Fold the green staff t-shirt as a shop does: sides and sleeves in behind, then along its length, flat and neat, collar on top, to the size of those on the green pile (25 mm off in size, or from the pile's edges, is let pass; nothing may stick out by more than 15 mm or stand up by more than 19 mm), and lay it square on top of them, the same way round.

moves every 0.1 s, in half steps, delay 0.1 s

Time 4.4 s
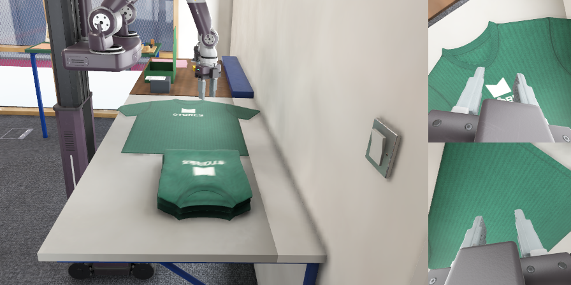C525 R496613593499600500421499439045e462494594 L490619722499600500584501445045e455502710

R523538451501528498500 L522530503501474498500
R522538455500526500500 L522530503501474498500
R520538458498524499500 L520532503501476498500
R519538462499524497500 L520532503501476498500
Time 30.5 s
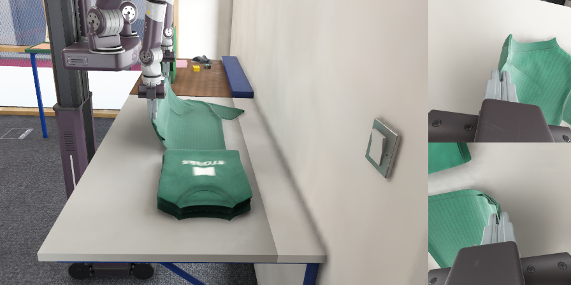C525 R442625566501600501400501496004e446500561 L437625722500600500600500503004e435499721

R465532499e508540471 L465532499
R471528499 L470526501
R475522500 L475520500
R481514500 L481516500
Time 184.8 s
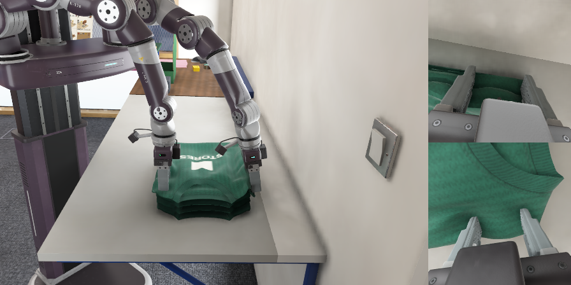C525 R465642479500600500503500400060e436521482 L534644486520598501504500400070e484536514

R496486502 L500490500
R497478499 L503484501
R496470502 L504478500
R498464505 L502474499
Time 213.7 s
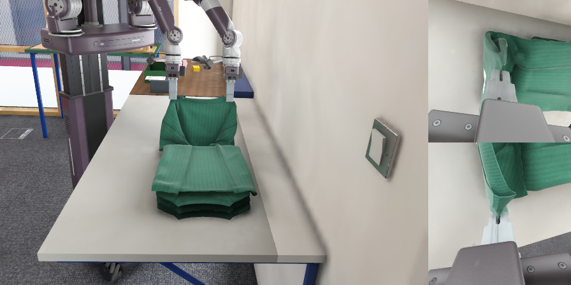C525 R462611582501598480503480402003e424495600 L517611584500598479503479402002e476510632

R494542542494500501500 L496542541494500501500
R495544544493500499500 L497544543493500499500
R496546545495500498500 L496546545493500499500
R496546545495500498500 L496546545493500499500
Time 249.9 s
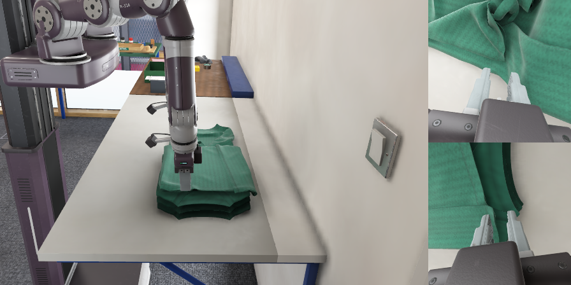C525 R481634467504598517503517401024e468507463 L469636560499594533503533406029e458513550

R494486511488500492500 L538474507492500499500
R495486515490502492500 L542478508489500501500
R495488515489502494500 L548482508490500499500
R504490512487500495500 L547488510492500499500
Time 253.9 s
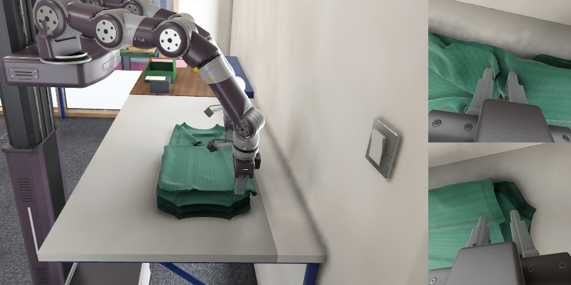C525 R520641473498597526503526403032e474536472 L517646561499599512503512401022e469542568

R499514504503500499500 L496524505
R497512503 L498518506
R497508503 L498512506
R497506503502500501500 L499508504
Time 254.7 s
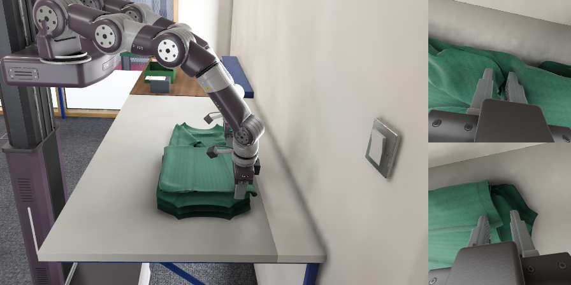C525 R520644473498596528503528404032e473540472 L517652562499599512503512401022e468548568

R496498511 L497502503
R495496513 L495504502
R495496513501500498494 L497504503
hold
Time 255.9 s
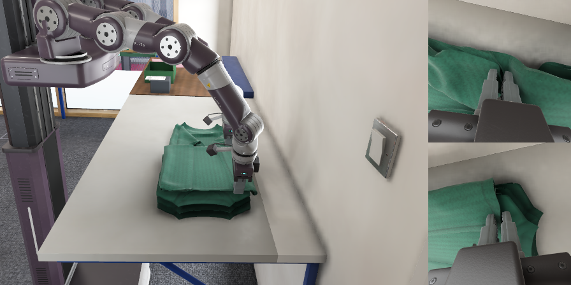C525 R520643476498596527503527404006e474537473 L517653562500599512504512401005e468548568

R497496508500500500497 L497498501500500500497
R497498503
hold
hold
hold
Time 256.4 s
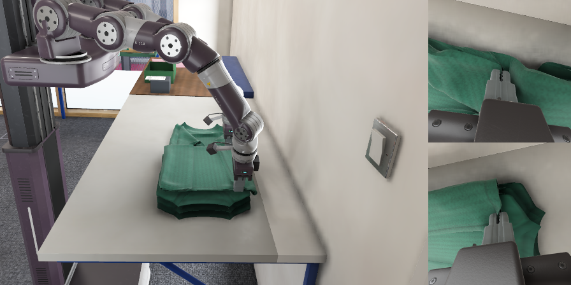C525 R520643477498596527503527404002e474537474 L517653562500599512504512401003e468549568

R495498502 L494490504500500500504
R495496502 L491482508
R493494502 L490474509
R493490502 L487470513497500501500
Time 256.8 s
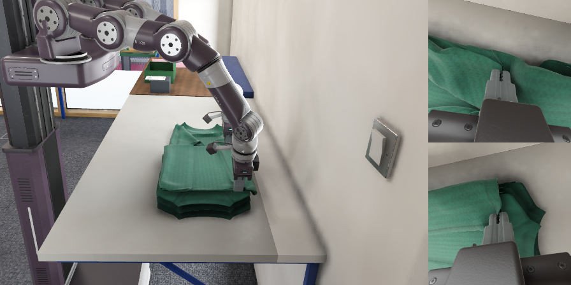C525 R519643477498596527503527404002e474536474 L516650563500599512504512401003e469543569

R494488500 L487466513
R494488500 L487466513
R494490500 L487468513
R495490502 L487468513
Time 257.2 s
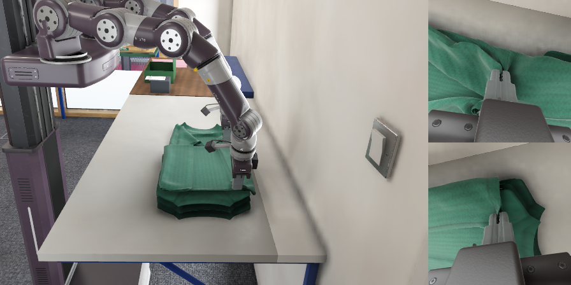C525 R519641477498596527503527404002e475533473 L514644565500599511503511401003e471533570

R495492502 L490472511498500499500
R495492502 L492478510
L494488506
hold
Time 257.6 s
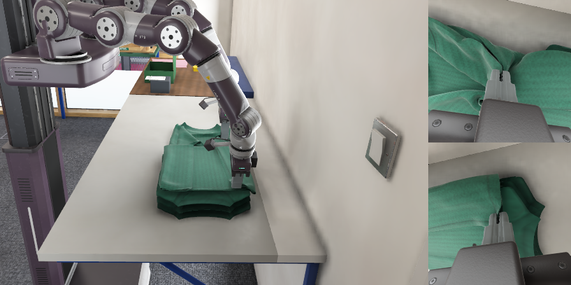C525 R518640477498596527503527404002e475532473 L513640567500600510503510401003e471527571

hold
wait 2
R496496501 L499502502
R492496499 L500506500
R489496501 L500510500
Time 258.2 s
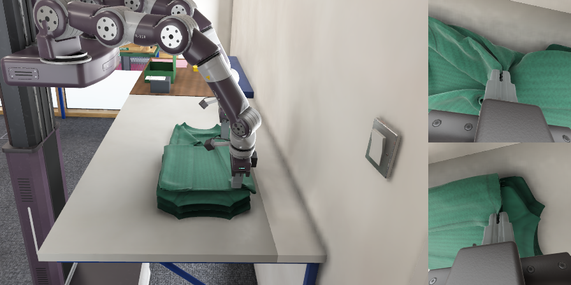C525 R518640476498596527503527404002e475531473 L513640566500599510503510401003e471528571

R487496500 L500514500502500501500
R485496499 L502518501
R485498499 L502516501
R487500500 L504516501
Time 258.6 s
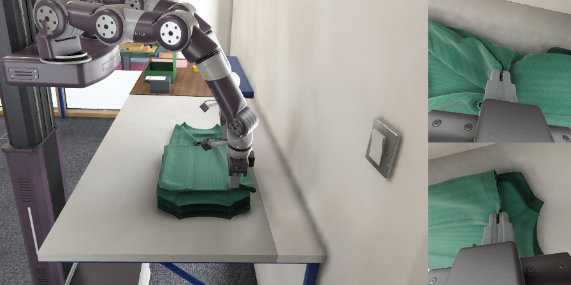C525 R516640476498596527503527404002e475529472 L513644566499599511503511401003e471533570

R489502501 L504516501
R489504501 L502516501501500498500
R489506501 L502516501
R491506501 L502512501
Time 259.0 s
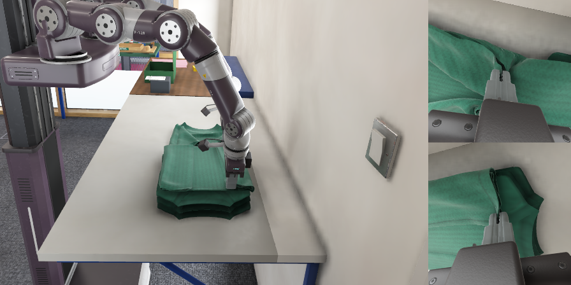C525 R514641476498596527503527404002e474529472 L515647566500599511503511401003e470538570

R494504500 L500510500500500500500
R496500501
hold
hold
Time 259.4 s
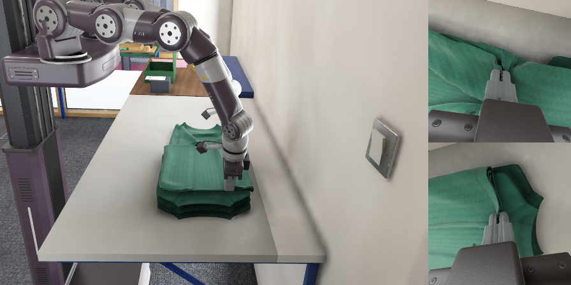C525 R513642476498596527503527404002e474530472 L515649566499599512503512401003e470540570

R497498501
L497498501500500500523
hold
hold
hold
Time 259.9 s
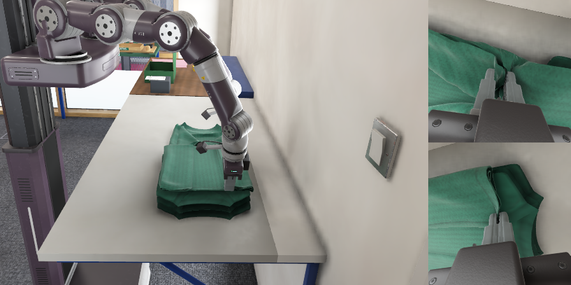C525 R513642476498596527503527404002e474530472 L515649566499599512503512401026e470540570

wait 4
R489498502 L501500496
R480500502 L503502491
L501502492
hold
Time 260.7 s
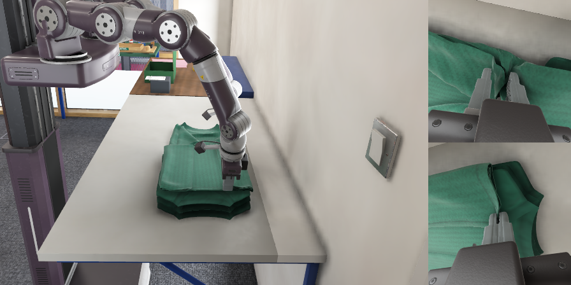C525 R511642476498596527503527404002e474529471 L516650564499599512503512401026e470542569

hold
hold
L499498497500500500494
L498498493
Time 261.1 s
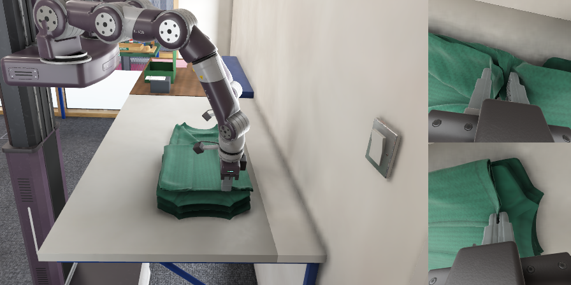C525 R511642476498596527503527404002e474529471 L516650564499599512503512401025e469543569

L498498493
L497498497500500500494
L497498501
hold
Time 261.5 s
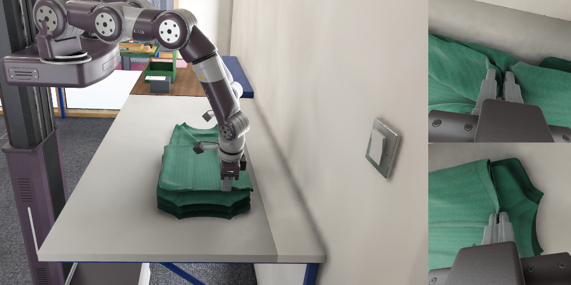C525 R511642476498596527503527404002e474529471 L516650563499599512503512401014e469543569

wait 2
L497498501501500498495
hold
L497498501500500500497
hold
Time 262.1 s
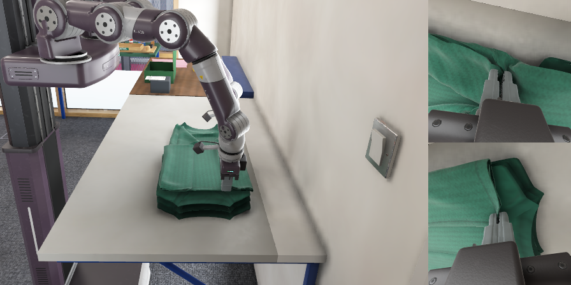C525 R511642476498596527503527404002e474529471 L516650563500599512503512401004e469543568

L497498503500500500497
hold
hold
L497498501500500500504
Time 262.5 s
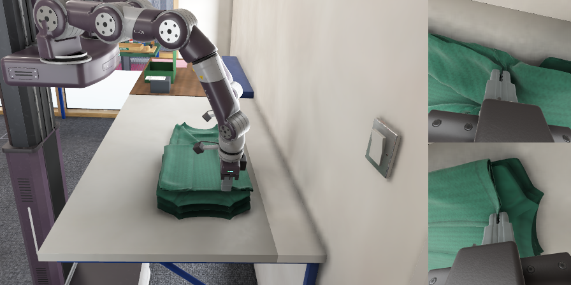C525 R511642476498596527503527404002e474529471 L516650563499599512503512401003e469543569

hold
hold
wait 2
L494490504498500499500
L491484508
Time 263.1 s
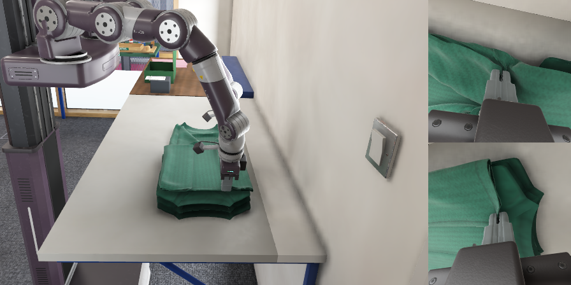C525 R511642476498596527503527404002e474529471 L516650563499599512503512401003e469542569

L489478513
L489474515
L486470516
L486470516497500501500
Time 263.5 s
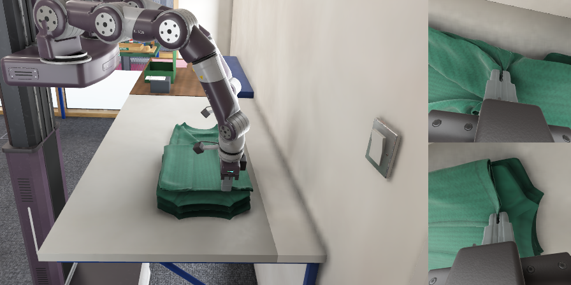C525 R511642476498596527503527404002e474529471 L514646565500599511503511401003e470534570

L488472517
L487474514
L489476513
L490480511
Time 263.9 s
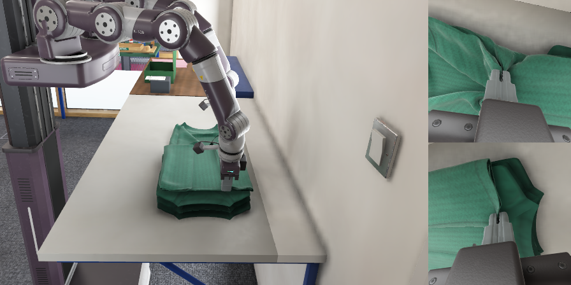C525 R511642476498596527503527404002e474529471 L512640568500599510503510401003e471526572

hold
L497494503
hold
hold
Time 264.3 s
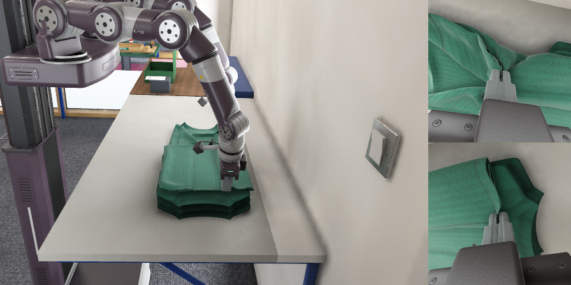C525 R511642476498596527503527404002e474529471 L511638569499599510503510401003e471525572

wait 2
L499506496
L503512486
L505518480
L506520477501500498500
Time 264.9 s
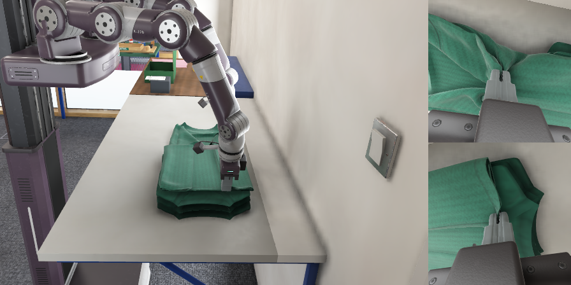C525 R511642476498596527503527404002e474529471 L512640567499599511503511401003e471529570

L505522474
L504522476
L503520478502500501500
L503516484
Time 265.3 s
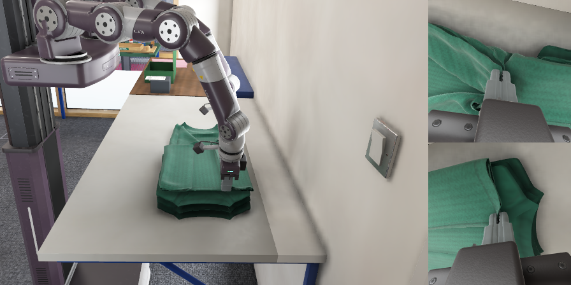C525 R511642476498596527503527404002e474529471 L513645562499599511503511401003e470536567

L501508492
hold
hold
hold
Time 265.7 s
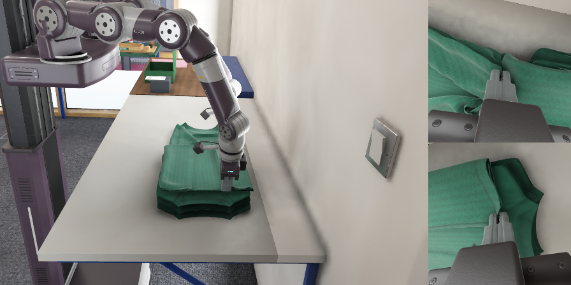C525 R511642476498596527503527404002e474529471 L514647560499599512503512401003e469539566

hold
R496496499500500500522 L499496502500500500523
R497496497
L497494501
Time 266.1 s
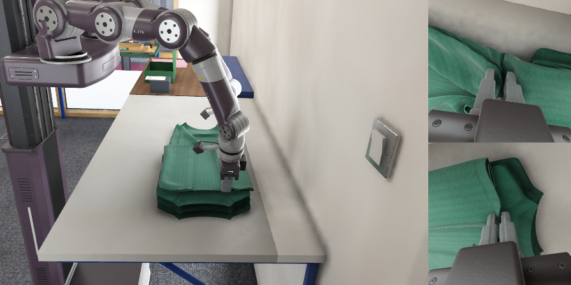C525 R511642475498596528503528404024e474529471 L514647560499599512503512401026e469539566

R499496497 L496492501
R498494493 L497486501
R499492489 L499476502498500499500
R499490485498500499500 L499466504
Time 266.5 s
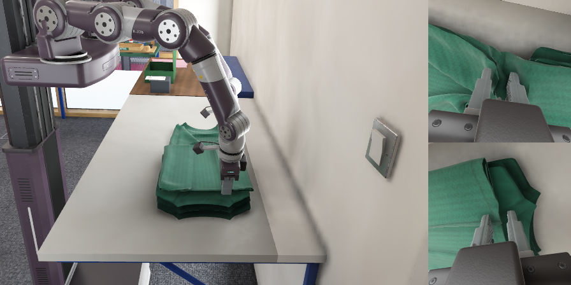C525 R511642473498596528503528404024e474528470 L514644560499599512503512401026e469535566

R498486482 L498460506498500499500
R497482484496500499500 L499462508496500499500
R498480489496500499500 L501470515
R498478495496500501500 L504480531496500501500
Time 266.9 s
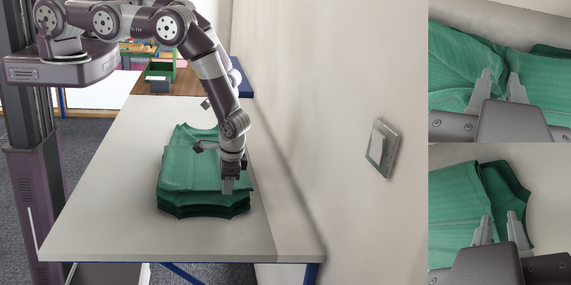C525 R511639470499597526503526403024e473526469 L515637561500600510503510401026e470527568

R497474501494500500500 L505486546
R496470505494500500500 L505490561496500501500
R491470508494500500500 L506490570496500501500
R491472508494500500500 L507492572496500501500
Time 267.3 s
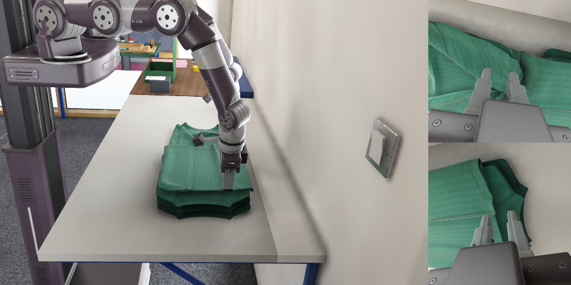C525 R510633470499598521503522402024e473519470 L516635573500600506503506400026e472524576

R490474511494500500500 L506496570496500499500
R489478513494500500500 L506500563496500499500
R485480518494500500500 L505504559
R482484521494500500500 L505508559496500501500
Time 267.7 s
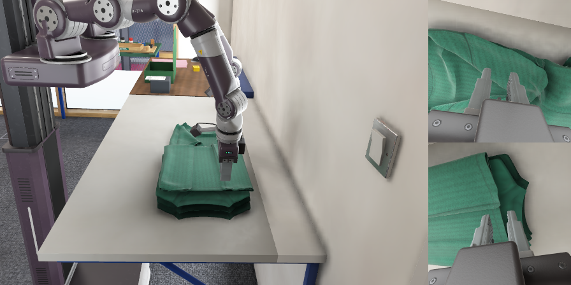C525 R508629473499599517503517401024e473512473 L518635586500600504503504400026e473524586

R480484527493500502500 L506510557
R480486529493500502500 L505514554496500499500
R480488529496500501500 L505514548
R481494523496500501500 L502512537498500499500
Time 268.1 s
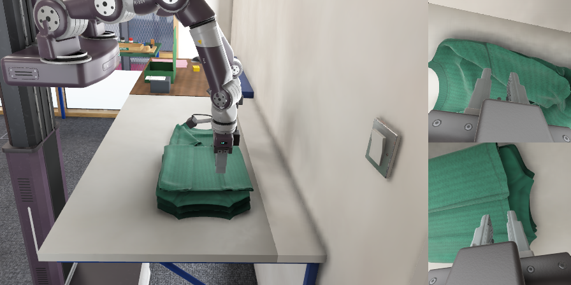C525 R505626478499599512503512401024e473507478 L519638597500600500503500400026e473529594

R486496516 L502508526
R491496508
R495496502
hold
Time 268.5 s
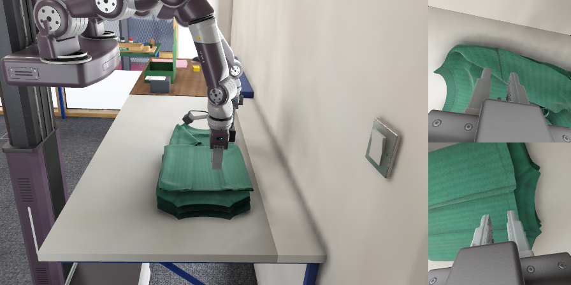C525 R503626480499599511503511401024e473505480 L520640601500600500503500400026e473531596

L496498501
hold
L497500501
L498506499
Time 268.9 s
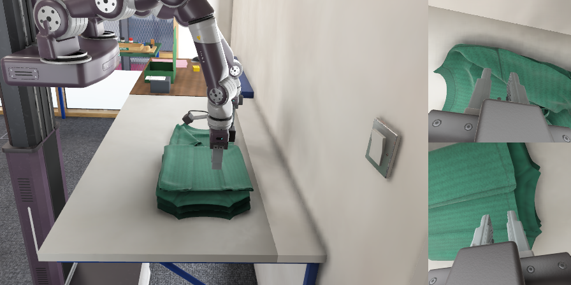C525 R503626480499599511503511401024e473505480 L520640601500600500503500400026e473531596

L498516499
L500524500
L500530500
L500532500
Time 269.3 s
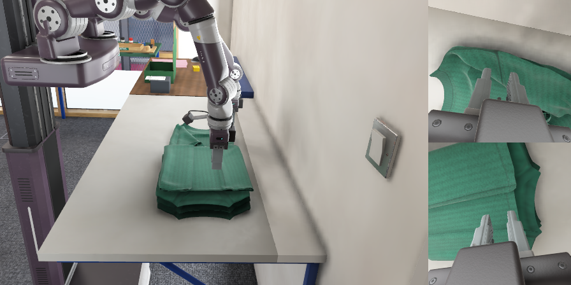C525 R503626480499599511503511401024e473505480 L520645600499600500503500400026e472537596

L500534500
L499534497
L499532497
L500526500
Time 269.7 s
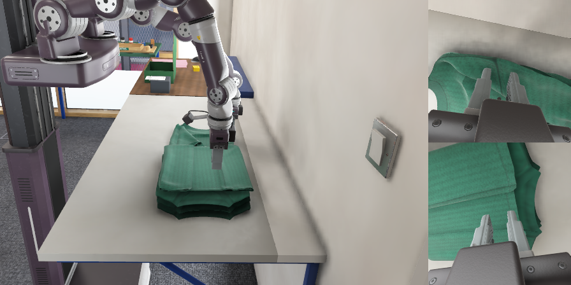C525 R503626480499599511503511401024e473505480 L520652600499600500503500400026e471546596

L498520499
L498510499
L498502499
hold
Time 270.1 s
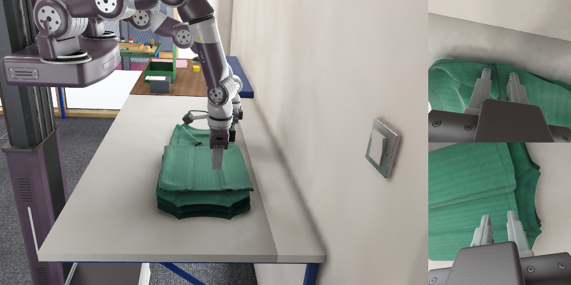C525 R503626480499599511503511401024e473505480 L520655600499600500503500400026e470550596

hold
hold
hold
hold
L498496499
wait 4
L496500501
L496502501
L498502499
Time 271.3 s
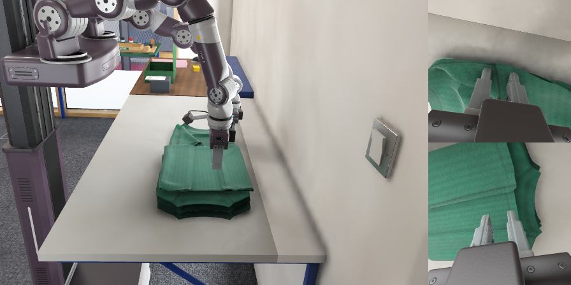C525 R503626480499599511503511401024e473505480 L520655600500600500503500400026e470550596

L498502499
hold
L497500501
L497502501
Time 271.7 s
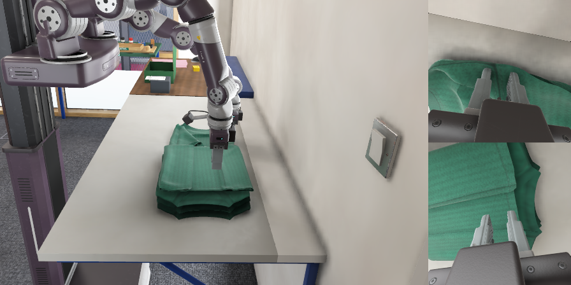C525 R503626480499599511503511401024e473505480 L520656600500600500503500400026e470551596

hold
hold
hold
L496500501500500500494
